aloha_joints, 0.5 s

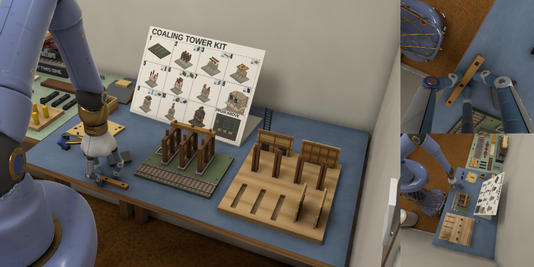R joints -21 51 -3 112 10 17 8, 453 130 -1, 0 1 -100, 100 2 0, 25, tips 0 -19 147, 18 10 147, -18 11 147. Torso joints 573. Base. Camera -232 -472 733, 76 34 -56, 42 -91 1
[-0.360, 0.893, -0.053, 1.956, 0.174, 0.295, 0.143, 0.17, 0.000, -0.019, 0.147, 0.018, 0.010, 0.147, -0.018, 0.011, 0.147, 0.573, 0.000, 0.000, 0.000]

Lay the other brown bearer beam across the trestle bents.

[-0.360, 0.893, -0.053, 1.956, 0.174, 0.295, 0.142, 0.03, 0.000, -0.018, 0.146, 0.010, 0.006, 0.146, -0.016, 0.009, 0.147, 0.573, 0.000, 0.000, 0.000]
